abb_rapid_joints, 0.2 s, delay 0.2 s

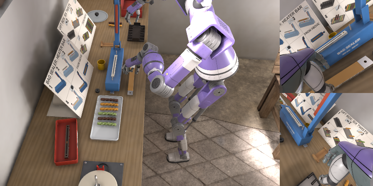R joints -17 64 31 105 83 -54 -25, 372 -452 923, 0 0 -100, 94 35 0, 34, tips 16 22 124, 24 71 125, 6 71 125, -10 40 66. L joints 58 20 -83 110 5 -89 80, 384 -38 827, 0 0 -100, -100 7 0, 46, tips 15 -16 124, 24 -77 125, 7 -77 125, -10 -40 66. Torso joints 483. Base. Camera 415 1246 2032, -5 -68 -74, -100 3 4
T_ROB_R: MoveAbsJ [-17.2,63.8,31.2,104.9,82.8,-53.7,-25.3], vmax, fine, tool0;
T_ROB_R: g_MoveTo 33.6;
T_ROB_R: Set_thumb [15.5,22.4,124.4];
T_ROB_R: Set_index [24.1,70.9,125.2];
T_ROB_R: Set_middle [5.9,71.2,125.4];
T_ROB_R: Set_ring [-10.2,40.2,65.9];
T_ROB_L: MoveAbsJ [57.9,19.6,-82.6,110.3,4.8,-88.8,79.7], vmax, fine, tool0;
T_ROB_L: g_MoveTo 45.7;
T_ROB_L: Set_thumb [14.9,-16.3,124.5];
T_ROB_L: Set_index [24.0,-77.0,125.5];
T_ROB_L: Set_middle [6.5,-77.0,125.2];
T_ROB_L: Set_ring [-9.8,-40.2,66.0];
Set_torso [483.4];
Set_base [0.0,0.0,0.0];

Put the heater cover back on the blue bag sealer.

T_ROB_R: MoveAbsJ [-17.1,63.8,31.2,105.0,82.8,-53.7,-25.3], vmax, fine, tool0;
T_ROB_R: g_MoveTo 33.8;
T_ROB_R: Set_thumb [15.4,21.7,124.3];
T_ROB_R: Set_index [24.1,70.1,125.2];
T_ROB_R: Set_middle [5.8,70.9,125.4];
T_ROB_R: Set_ring [-10.2,40.2,66.0];
T_ROB_L: MoveAbsJ [56.4,19.8,-83.3,107.3,3.1,-85.3,80.1], vmax, fine, tool0;
T_ROB_L: g_MoveTo 45.5;
T_ROB_L: Set_thumb [15.0,-16.0,124.5];
T_ROB_L: Set_index [23.6,-77.1,125.5];
T_ROB_L: Set_middle [6.5,-77.0,125.1];
T_ROB_L: Set_ring [-9.8,-40.2,66.1];
